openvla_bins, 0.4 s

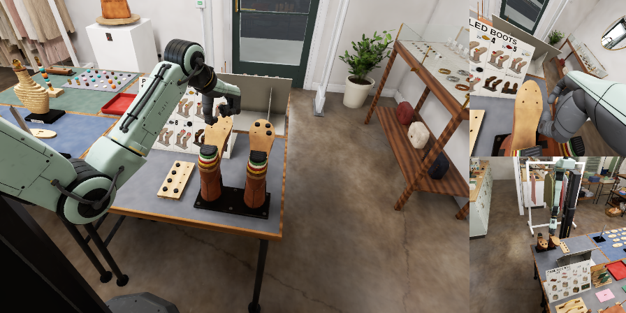R -44 -111 788, -1 76 66, 65 -49 57, 9, tips 22 36 129, 23 77 131, 8 52 89, -13 49 80. Base. Camera 714, 1 -76 -65

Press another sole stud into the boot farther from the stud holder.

56 135 125 129 142 139 20 128 128 128 128 128 128 127 128 129 128 128 128 128 128 128
